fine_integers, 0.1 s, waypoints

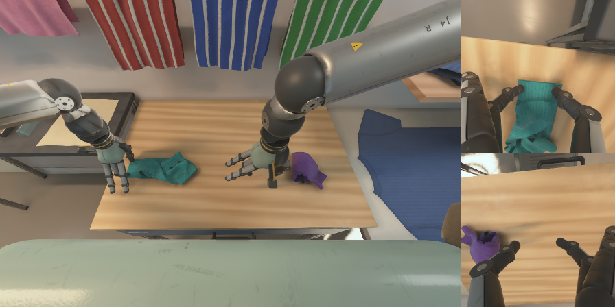R 354 -94 924, 0 0 -100, -1 100 0, 60, tips 0 -40 145, 23 102 129, 0 38 146, -23 102 129. L 429 378 822, -2 0 -100, 100 4 -2, 45, tips 0 32 145, 23 -98 133, 0 -31 147, -23 -99 132. Base. Head 0 57. Camera 124 2 1391, 54 0 -84, 0 -100 0
35446,-9435,92351,-104,31385,1,6006,0,-3972,14468,2303,10232,12945,0,3804,14636,-2303,10236,12938,42892,37844,82165,-21645,-22564,250,4526,0,3215,14490,2303,-9775,13339,0,-3081,14690,-2303,-9905,13231,0,0,0,14,10016

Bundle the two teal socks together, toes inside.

35423,-9390,92381,-50,31384,-21,6059,0,-3951,14470,2303,10246,12933,0,3841,14639,-2303,10251,12887,42883,37828,81754,-21828,-22436,180,4603,0,3261,14497,2303,-10228,12861,0,-3119,14707,-2303,-10244,12903,-2,-6,0,14,9999
